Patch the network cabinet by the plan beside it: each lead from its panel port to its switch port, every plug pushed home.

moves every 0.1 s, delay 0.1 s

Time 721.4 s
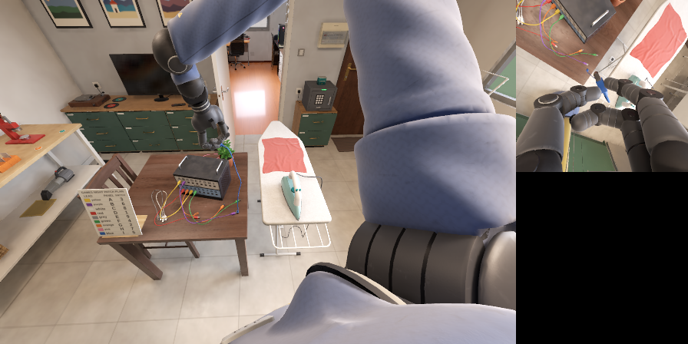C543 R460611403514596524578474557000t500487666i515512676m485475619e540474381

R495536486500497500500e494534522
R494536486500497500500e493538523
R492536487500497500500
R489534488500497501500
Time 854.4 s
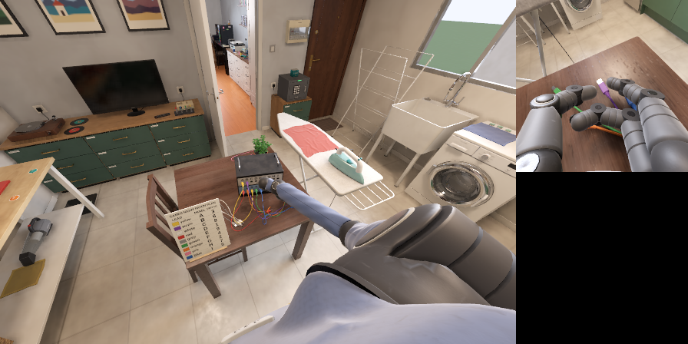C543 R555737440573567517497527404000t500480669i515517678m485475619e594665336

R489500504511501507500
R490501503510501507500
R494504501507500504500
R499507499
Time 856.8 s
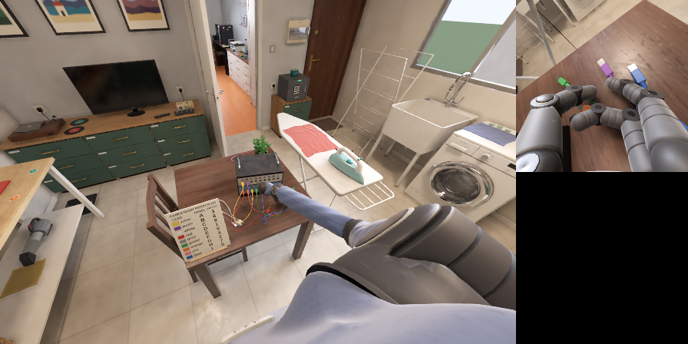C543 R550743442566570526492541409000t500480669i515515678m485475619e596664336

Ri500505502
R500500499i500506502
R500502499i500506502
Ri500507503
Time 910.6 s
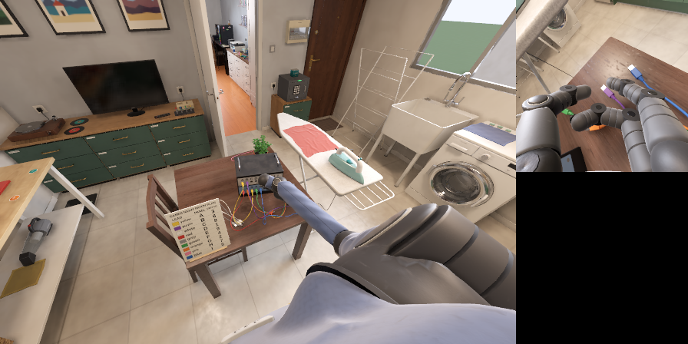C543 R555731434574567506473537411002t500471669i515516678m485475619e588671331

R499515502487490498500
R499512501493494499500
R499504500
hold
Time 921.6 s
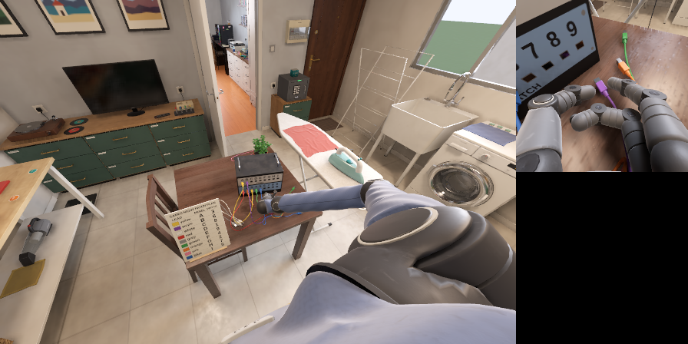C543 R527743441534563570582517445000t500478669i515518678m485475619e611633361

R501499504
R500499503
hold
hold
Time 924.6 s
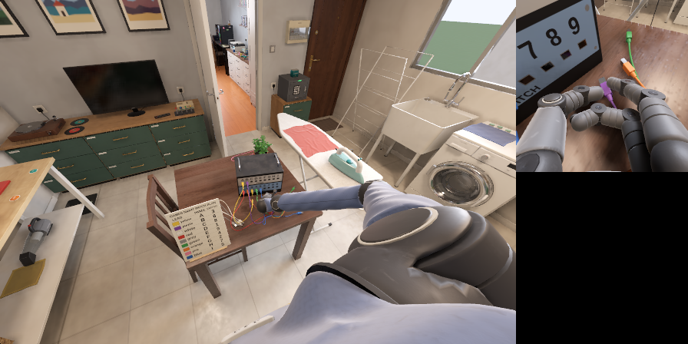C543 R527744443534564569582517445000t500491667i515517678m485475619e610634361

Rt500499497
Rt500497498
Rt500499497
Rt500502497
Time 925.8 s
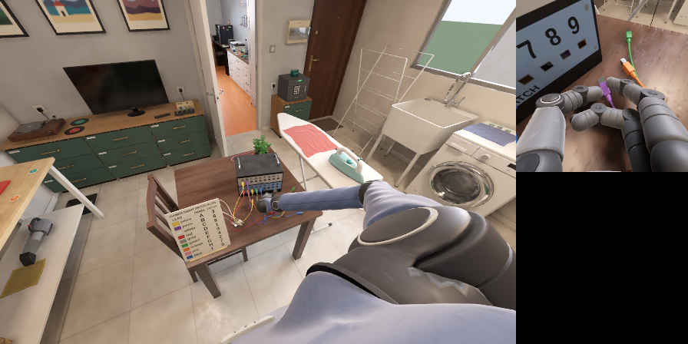C543 R528744443534564569582516445000t500491668i515517677m485475619e610634361

R501495499
R500490497
R500487496
R500487496
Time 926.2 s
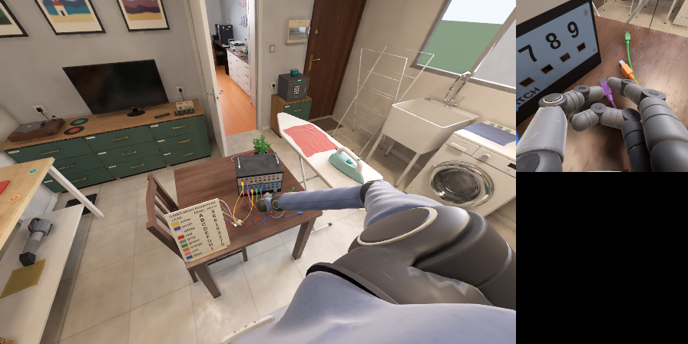C543 R528742442534564569582516445000t500492667i515517678m485475619e612633360

R499489496
R500493497
R501496498
hold
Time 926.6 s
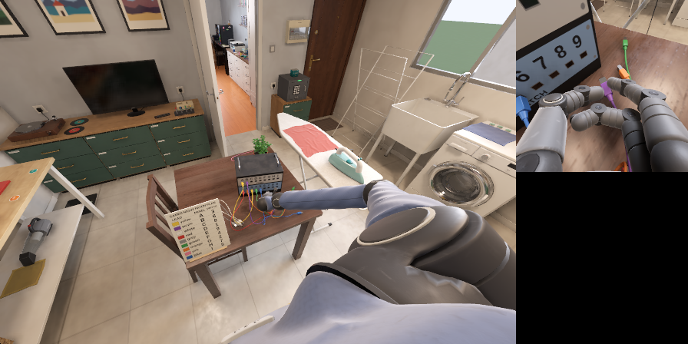C543 R528739442534564569582516445000t500492667i515517678m485475619e613633360

hold
hold
R498495498500498501500
R496492497500495501500
R493486497499491503500
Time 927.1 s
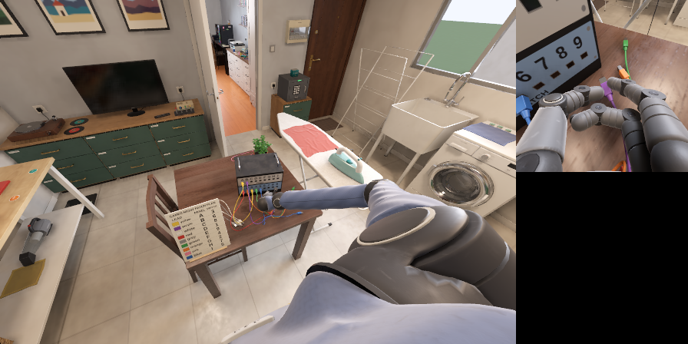C543 R527737441531564570584517448000t500492667i515517678m485475619e614630360

R490481497498487505500e521478501
R485478496498483507500e524473501
R480480494498481509500
R475486495497480512500
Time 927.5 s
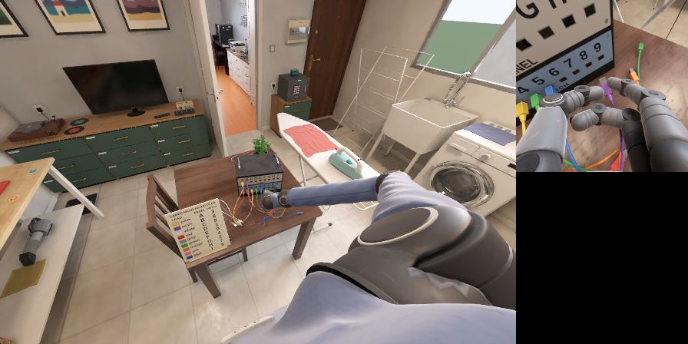C543 R520730440509568573591523466000t500492667i515517678m485475619e623620362

R474492498497481512500
R477497505498488508500
R480501511
R486502510
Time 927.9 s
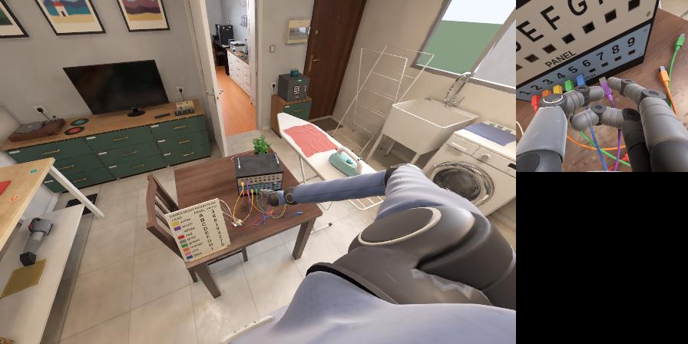C543 R510729442489570570593533482000t500492667i515518678m485475619e624616363

R493501505
R497499502
hold
R499498500
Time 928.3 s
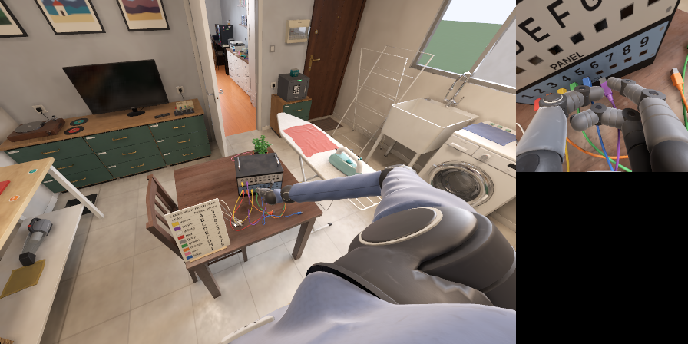C543 R508729443489570570593533482000t500492667i515518678m485475619e623617363

hold
hold
hold
hold
R499498501498499501500
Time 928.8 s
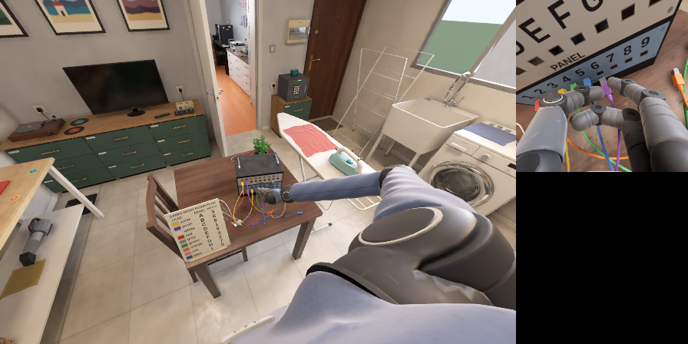C543 R508730444489570570593533482000t500492667i515518678m485475619e623617363

R499498503497499502500
R500498504496499503500
R500499502496499502500
R500498502498499501500
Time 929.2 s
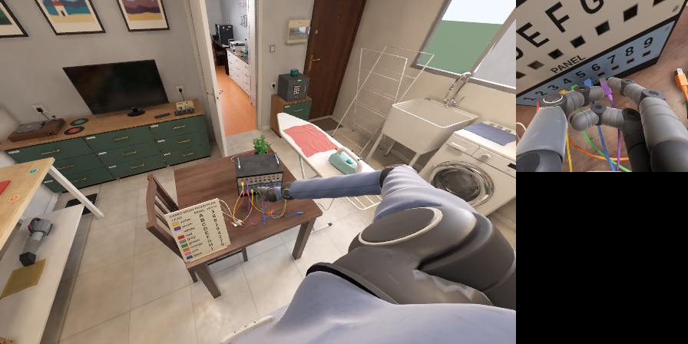C543 R508730445486573567592535482000t500492667i515518678m485475619e623616364

R499498500499499501500
R500498500
hold
hold
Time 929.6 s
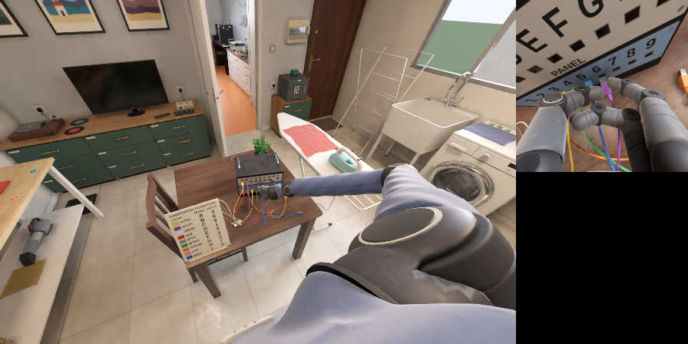C543 R508730446484574566592536482000t500492667i515518678m485475619e624616364

hold
R499498500502501498500
R499498500504502496500
R499498500504502497500
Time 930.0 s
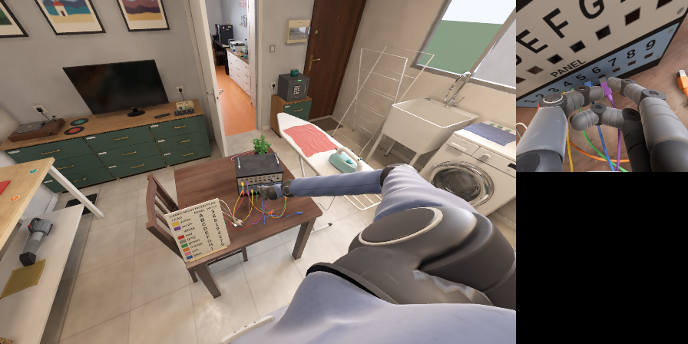C543 R508730446487573568592534482000t500492667i515518678m485475619e622617364

R499498500
R499497500
hold
R500498500
hold
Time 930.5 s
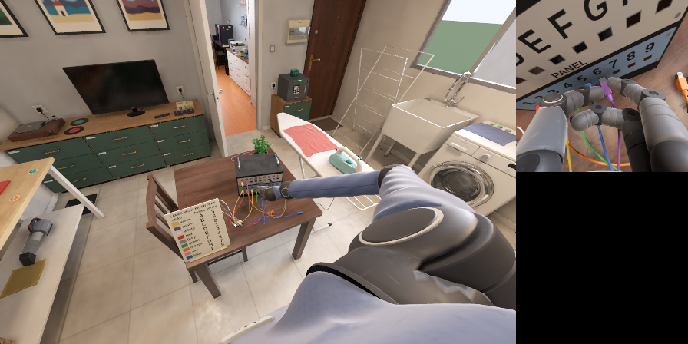C543 R508729447488571569592533481000t500492667i515518678m485475619e622617364

R499499500
hold
hold
R499498499
hold
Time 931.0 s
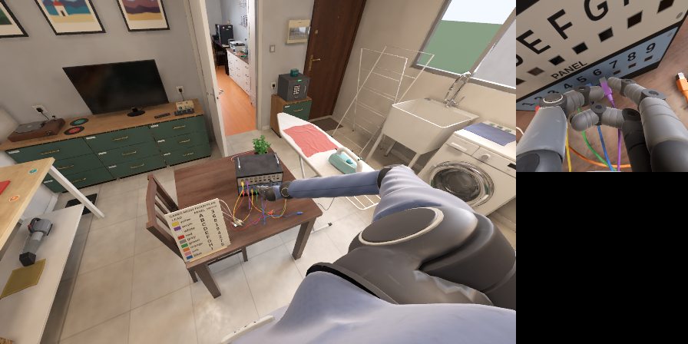C543 R507729447488571569592533481000t500492667i515518678m485475619e622618364

hold
R500498500
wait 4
R500498500
hold
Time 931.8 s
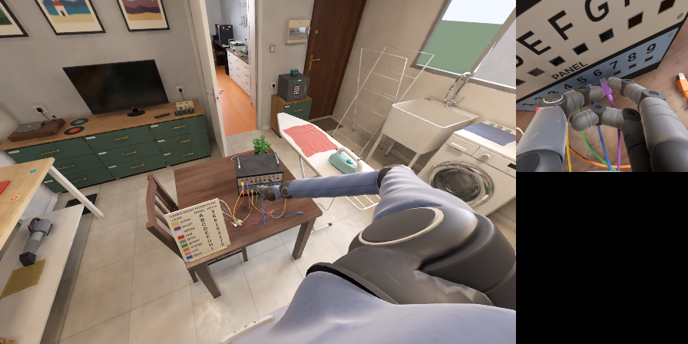C543 R507729447488571569592533481000t500492667i515518678m485475619e622618364

R500498501500500501500
R499498501
R500498501
R500499501500500499500
hold
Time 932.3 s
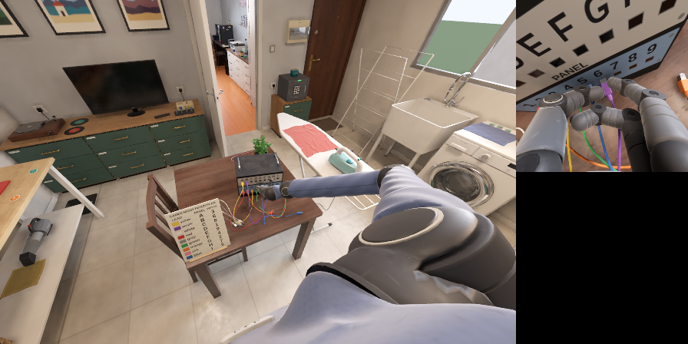C543 R507729448487572569592534481000t500492667i515518678m485475619e622618364

R499499502
hold
hold
hold
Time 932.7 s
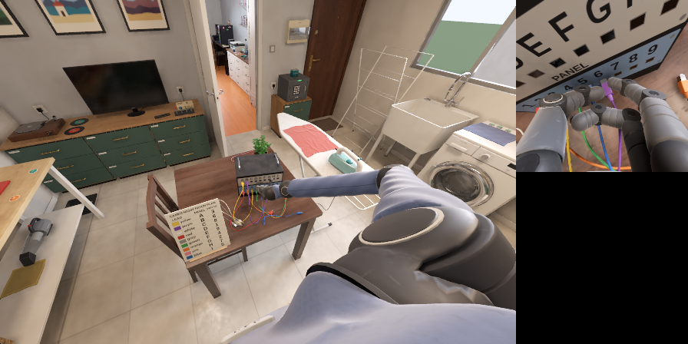C543 R507729448488572569592533481000t500493667i515518678m485475619e621618365

R500498501
R501498500500500502500
R501497501500500503500
hold
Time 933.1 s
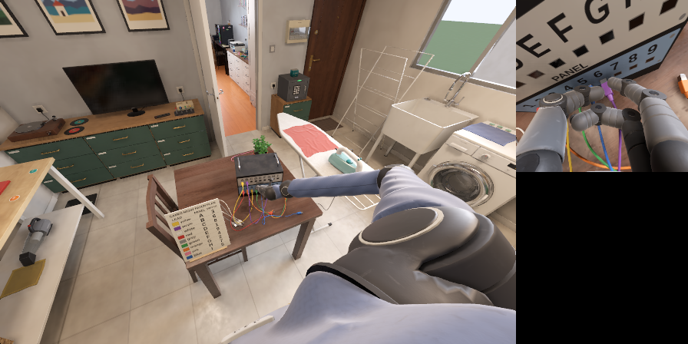C543 R507729448486572568592535481000t500493667i515518678m485475619e622617364

R500497501500500501500
R500498502
hold
hold
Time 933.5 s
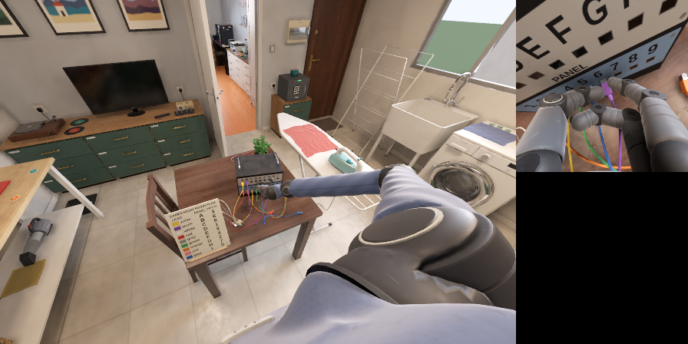C543 R507729448486572568592536482000t500493667i515518678m485475619e622617364

hold
R500498502
hold
hold
R500498501
R500498500
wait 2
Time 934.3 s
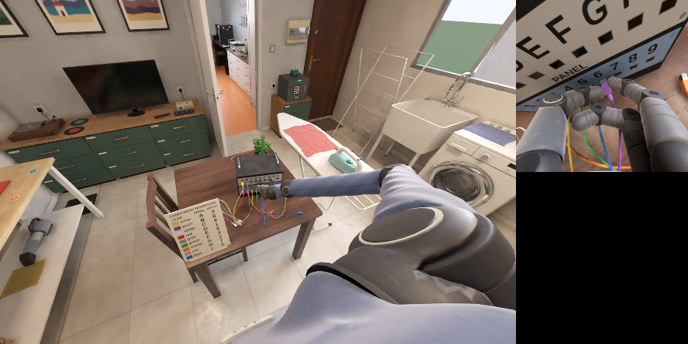C543 R507729448486572568592536482000t500493667i515518678m485475619e622617364

Rt500486502i500507500
Rt500489500i500511500
Rt500489499
Rt500490499i500505501
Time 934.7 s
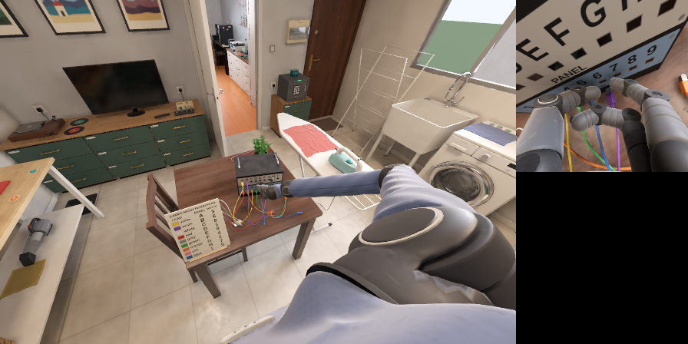C543 R507729448486572568592536481000t500483666i515526678m485475619e622617364

Rt500490499i500498501
Rt500490498i500495500
Rt500489499
Rt500495502
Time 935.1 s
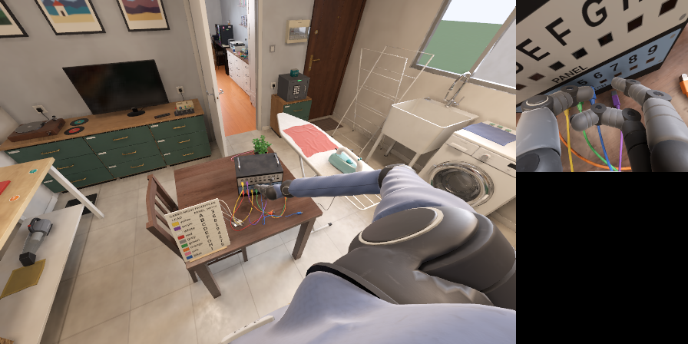C543 R507729448486572568592536481005t500472664i515524678m485475619e622617364

Rt500500503
Rt500503503i500499500
Rt500503502
Rt500502502
